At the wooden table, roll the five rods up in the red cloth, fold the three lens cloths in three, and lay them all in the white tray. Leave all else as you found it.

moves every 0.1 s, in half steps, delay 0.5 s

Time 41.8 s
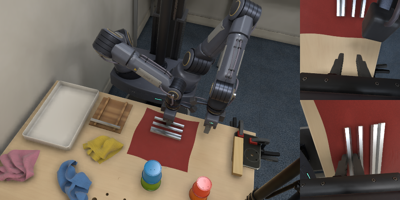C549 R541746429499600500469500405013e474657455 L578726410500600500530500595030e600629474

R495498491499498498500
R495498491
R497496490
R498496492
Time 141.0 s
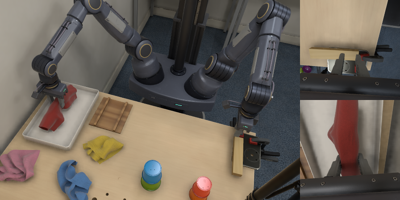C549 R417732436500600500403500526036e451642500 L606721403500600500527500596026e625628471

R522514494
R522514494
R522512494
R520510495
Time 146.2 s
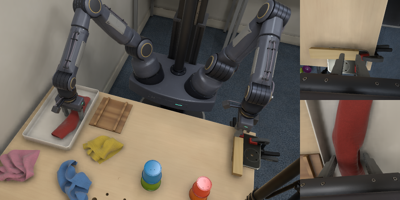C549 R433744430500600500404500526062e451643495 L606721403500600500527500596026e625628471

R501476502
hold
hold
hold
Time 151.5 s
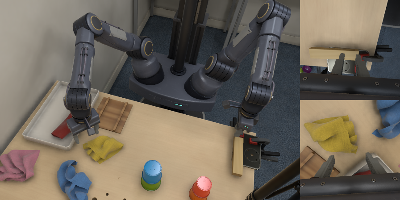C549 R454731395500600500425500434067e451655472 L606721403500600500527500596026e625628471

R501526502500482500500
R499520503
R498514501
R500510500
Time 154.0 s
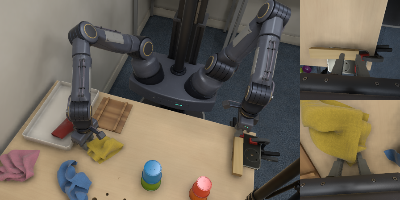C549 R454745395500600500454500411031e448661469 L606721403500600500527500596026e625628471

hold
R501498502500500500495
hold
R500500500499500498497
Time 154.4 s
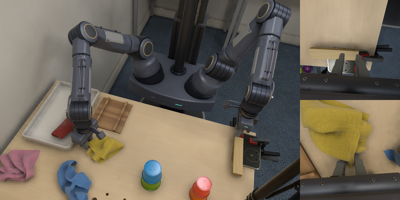C549 R454745396500600500454500411019e448661469 L606721403500600500527500596026e625628471

hold
R499498503500500500500
R501498502
R501498502500500500497
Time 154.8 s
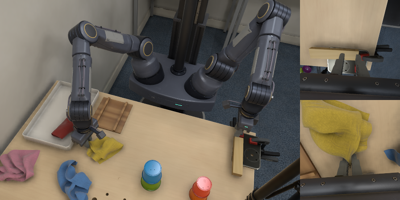C549 R454745396500600500454500411007e448661469 L606721403500600500527500596026e625628471

hold
hold
R500498500500500500504
hold
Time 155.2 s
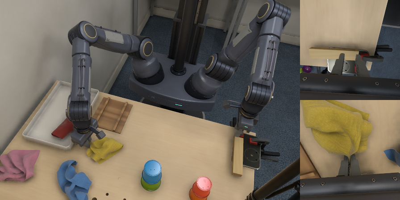C549 R454745396500600500454500411003e448661470 L606721403500600500527500596026e625628471

hold
hold
hold
hold
R501494502
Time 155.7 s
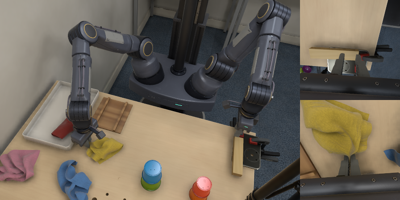C549 R454745395500600500454500411003e448661469 L606721403500600500527500596026e625628471

R502486503
R505476504498498501500
R506468503
R506458503500498500500
R509448504
R510438506500498500500
R512428505500496500500
R515422505e512482512
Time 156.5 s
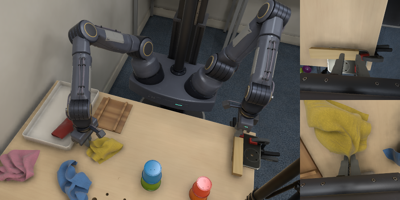C549 R455742396500600499454499411003e449659471 L606721403500600500527500596026e625628471

R517422506500498500500
R519418505500498500500
R525418506500496500500
R529420506
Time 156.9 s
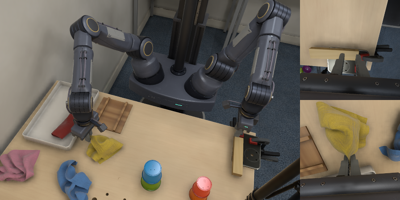C549 R457730396500600500456499410003e451654473 L606721403500600500527500596026e625628471

R534422506500498500500
R540426505500496500500
R544428504
R550430506
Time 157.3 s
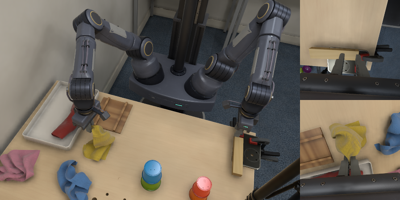C549 R460714397500600500458500409003e455649476 L606721403500600500527500596026e625628471

R551432505500498500500
R554434505500496500500
R556440504
R559440505500498500500
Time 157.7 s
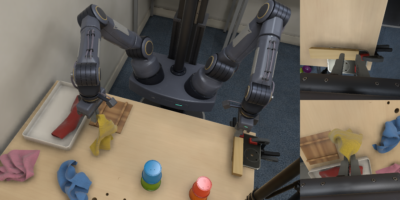C549 R468698398500600499460499408003e460645476 L606721403500600500527500596026e625628471

R560440504500496500500
R558442503
R555446503500498500500
R550452503500498500500
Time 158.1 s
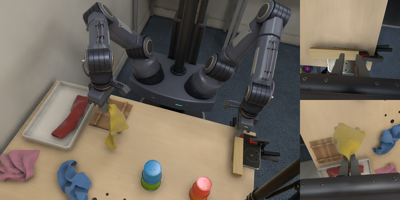C549 R478684399500600499461499408003e466643474 L606721403500600500527500596026e626628471

R544458504e547490486
R533468504502498499500e554482496
R524476505500498500500e548482502
R513486502e533488504
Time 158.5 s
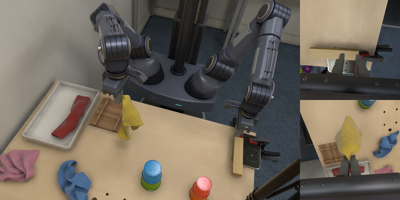C549 R491672399500600499463499407003e474641470 L606721403500600500527500596026e625628471

R508490502e530490503
R508490502500498500500e532490502
R509490504e534492503
R509492504e539490503
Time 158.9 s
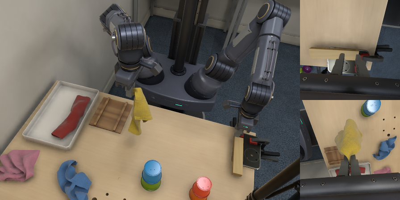C549 R499664400500600500464500407003e484638469 L606721403500600500527500596026e625628471

R508496502502500499500e552492502
R508492502e564492502
R509482504497500502500e553494504
R507482505e522496506
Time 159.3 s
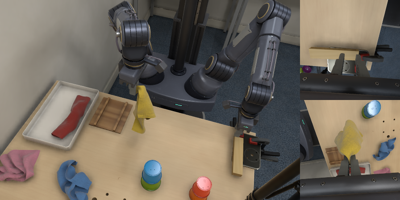C549 R501662400500600500465500406003e490636470 L606721403500600500527500596026e625628471

Re501500502
R497498502499500498500
hold
hold
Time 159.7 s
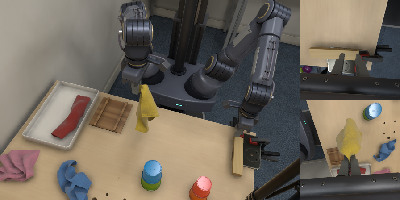C549 R504660400500600500466500406003e501635471 L607721403500600500527500596026e625628471

hold
hold
hold
hold
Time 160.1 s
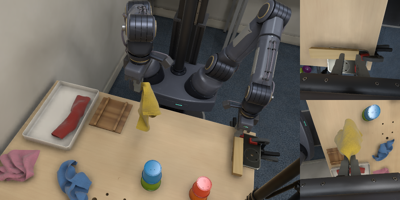C549 R504659400500600499466499406003e501634471 L606721403500600500527500596026e625628471

hold
hold
hold
L494496501500500504524
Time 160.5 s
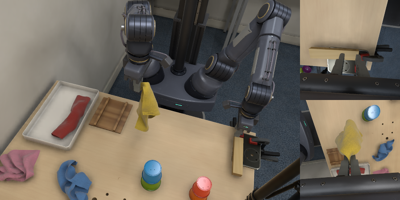C549 R504659400500600499466499406003e501634471 L607721403500600500527500596026e625628471

L484496500502500511500
L474494499507500519500
L464492498508502525500
L451488496508502530500
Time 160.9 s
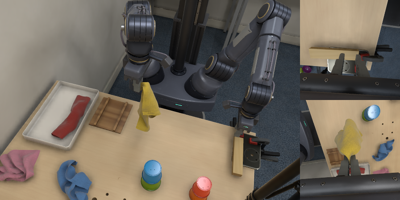C549 R504659400500600499466499406003e501634471 L607721403500600500527500596026e625628471

L438486497509500532500
L430484495509500532500
L425484495509500532500
L424484493509502532500
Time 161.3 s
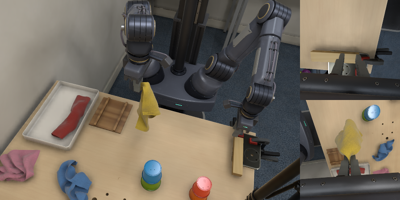C549 R504659400500600499466499406003e501634471 L602720403488599504527500596039e625628469

L423484494510500533500
L422486497510500533500
L421490500509500532500
L419494501508500533500
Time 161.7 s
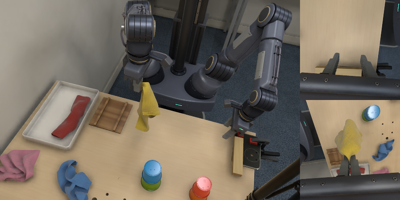C549 R504659400500600499466499406003e501634471 L590718401468594509528500596050e625629464

L420496503508502533500
L421502504509502532500
L422504506509500532500
L424506510509500532500
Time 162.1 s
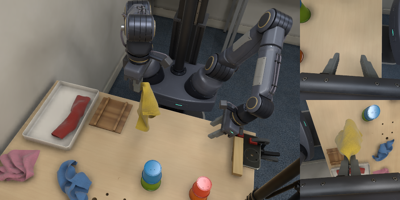C549 R504659400500600499466499406003e501634471 L571715400445582517528499596050e623631457

L427506510509500532500
L435506508509500532500
L443504506509500532500
L453502507508500530500
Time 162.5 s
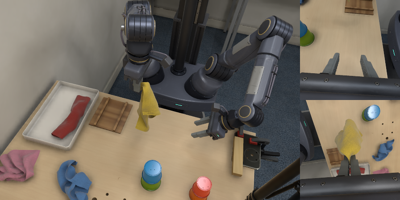C549 R504659400500600499466499406003e501634471 L557715400430568522529499596050e622634448

L462502506507500528500
L473502505505500520500
L483502503504500514500
L490500503
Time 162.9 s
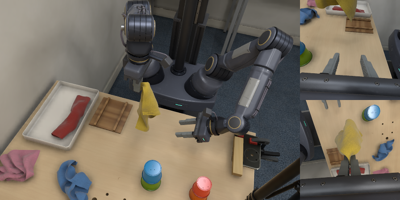C549 R504659400500600499466499406003e501634471 L543717402417549526530499596050e622640438

hold
hold
hold
L493494504501502502495
